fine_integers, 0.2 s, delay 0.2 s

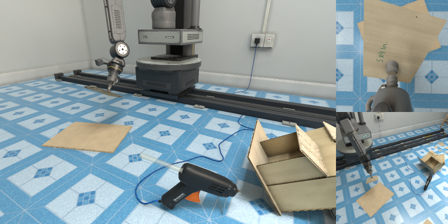R 576 24 169, 51 3 -86, 22 -97 10, 0. Base. Camera 1138 658 415, -80 -46 -39, -50 86 0
57581,2395,16886,29687,3737,8230,0,0,0,0

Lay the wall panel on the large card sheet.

62949,963,9259,30540,3238,5064,0,-2,-33,0
